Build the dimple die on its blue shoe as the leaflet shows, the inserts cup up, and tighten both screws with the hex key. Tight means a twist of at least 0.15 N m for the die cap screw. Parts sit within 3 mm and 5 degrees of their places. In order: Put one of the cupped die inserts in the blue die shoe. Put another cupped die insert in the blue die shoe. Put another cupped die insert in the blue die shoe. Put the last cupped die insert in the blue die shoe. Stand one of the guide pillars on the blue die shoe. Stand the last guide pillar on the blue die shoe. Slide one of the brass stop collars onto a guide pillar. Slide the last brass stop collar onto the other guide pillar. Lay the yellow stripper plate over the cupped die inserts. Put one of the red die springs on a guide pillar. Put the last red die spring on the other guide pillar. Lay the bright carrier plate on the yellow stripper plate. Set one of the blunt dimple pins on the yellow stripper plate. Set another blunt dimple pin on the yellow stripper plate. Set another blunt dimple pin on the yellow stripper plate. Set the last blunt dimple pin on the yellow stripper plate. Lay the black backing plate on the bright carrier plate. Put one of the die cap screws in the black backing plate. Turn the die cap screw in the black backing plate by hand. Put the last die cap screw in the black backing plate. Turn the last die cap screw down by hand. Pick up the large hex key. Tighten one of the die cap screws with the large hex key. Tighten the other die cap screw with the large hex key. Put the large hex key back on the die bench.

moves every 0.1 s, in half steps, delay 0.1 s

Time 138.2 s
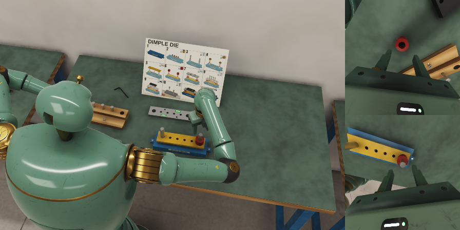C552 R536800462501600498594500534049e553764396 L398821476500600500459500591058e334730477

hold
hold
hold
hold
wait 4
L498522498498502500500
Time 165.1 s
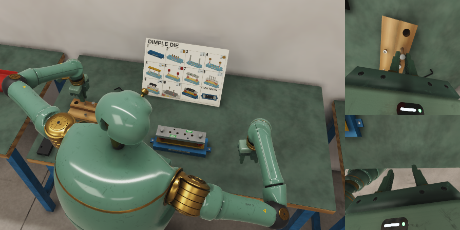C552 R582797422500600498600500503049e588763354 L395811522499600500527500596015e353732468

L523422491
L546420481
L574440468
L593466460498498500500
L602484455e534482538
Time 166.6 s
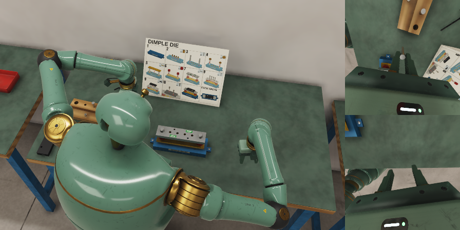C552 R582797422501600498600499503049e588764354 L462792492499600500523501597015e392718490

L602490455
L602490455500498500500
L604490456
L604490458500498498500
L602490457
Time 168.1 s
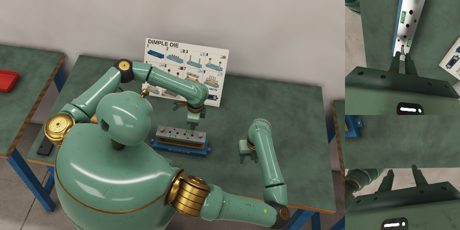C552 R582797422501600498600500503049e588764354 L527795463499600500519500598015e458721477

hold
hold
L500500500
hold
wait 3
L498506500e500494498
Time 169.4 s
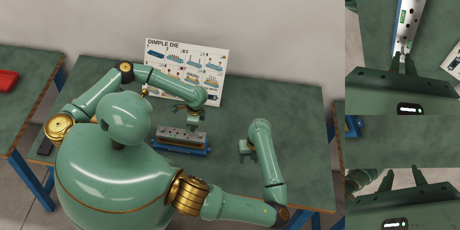C552 R582797422500600498600500503049e588764354 L527799464499600500520500598015e459722477

L498506500
hold
hold
hold
L500518498
L500538498
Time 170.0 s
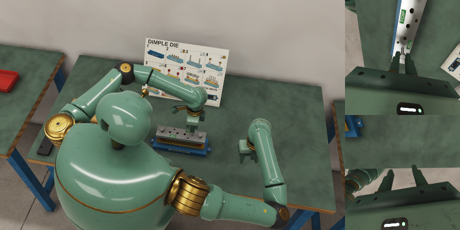C552 R582797422501600498600500503049e588763354 L527800463499600500519500598015e459724477

L498546500
L498542500
L498532500
L500522500
L500512498
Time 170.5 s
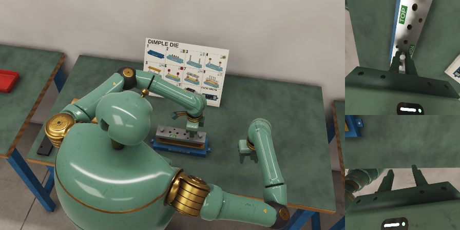C552 R582797422500600498600500503049e588764354 L527810464499600500520500598015e460730476

hold
hold
L498500498500500500510
hold
hold
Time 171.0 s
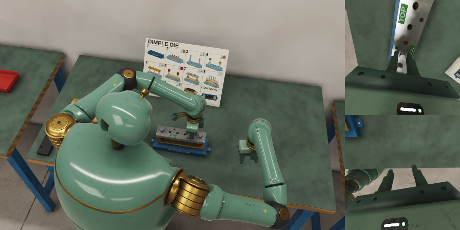C552 R582797422500600498600500503049e588764354 L527811463499600500519500598024e460730476

L500500500
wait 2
L496468502
L485440504500500500505
L456438519
L422458533
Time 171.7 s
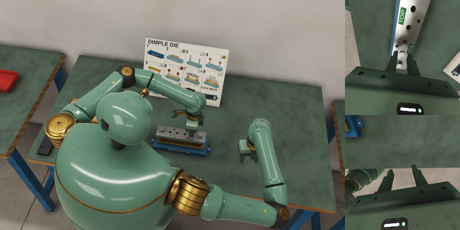C552 R582797422500600498600500503049e588764354 L523802465499600500520500598030e455724480

L402474543500502500500
L396484546e405474541
L396490546500502502500e399478535
L396492544
L394496544500502502500
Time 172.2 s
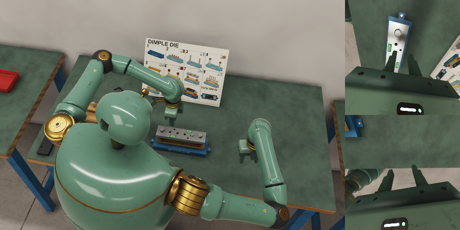C552 R582797422500600498600500503049e588764354 L500798476500600501521499598030e430718490

L394498546
L394502546498502502500
L394504544498502502500
L394506544500502502500
L394508546
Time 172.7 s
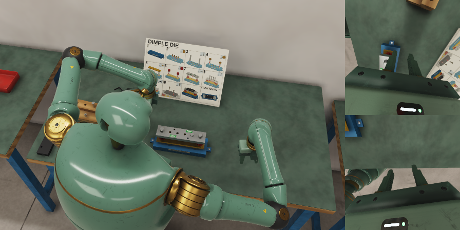C552 R582797422500600498600500503049e588764354 L473798488500600500523500597030e401719492

L394512546500502500500
L396516546
L396518544500502502500
L398520545
L398522545502502502500
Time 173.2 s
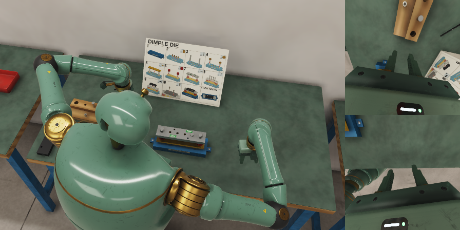C552 R582797422500600498600500503049e588764354 L446802501500600499524501597030e376725485

L400522543
L400524543500502500500
L400526543500502500500
L405528541
L413526538502502502500
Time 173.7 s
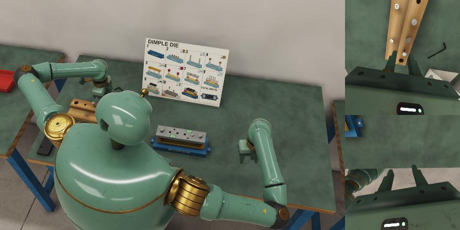C552 R582797422500600498600500503049e588764354 L420808513500600499526501597030e360730475

L432520530
L451512521
L475506511500500500500
hold
hold
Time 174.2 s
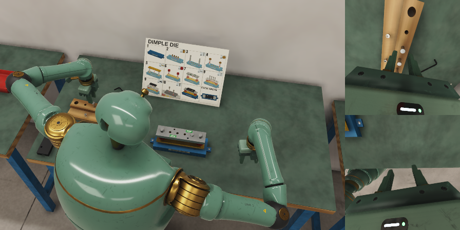C552 R582797422500600498600500503049e588763354 L406812519500600500527501596030e357732472

hold
hold
hold
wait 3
L500520498e504498504
L498538498e509500509
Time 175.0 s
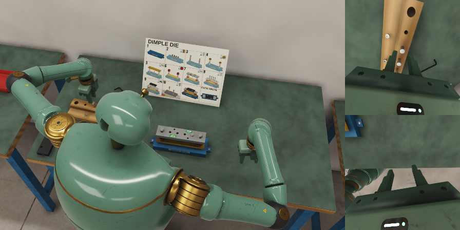C552 R582797422501600498600500503049e588764354 L406814519500600500527500596030e358732472

L498540500
L500530500
L500516500
hold
hold
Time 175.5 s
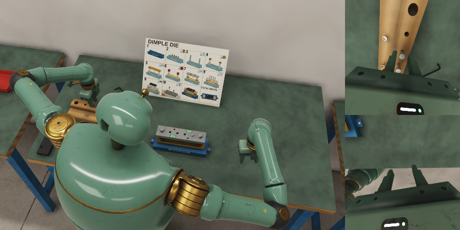C552 R582797422501600498600500503049e588764354 L406821519499600500527501596030e360733474

L498500498500500500470
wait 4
L500498500
hold
hold
L500476498
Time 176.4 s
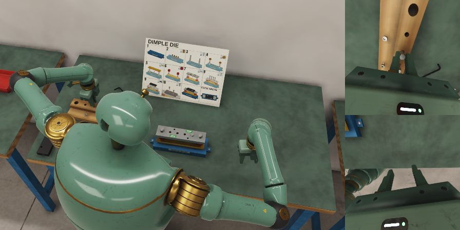C552 R582797422500600498600500503049e588764354 L406821519499600500527501596015e360733474

L500452498
L502436498
L509430495
L536430484
L566436471
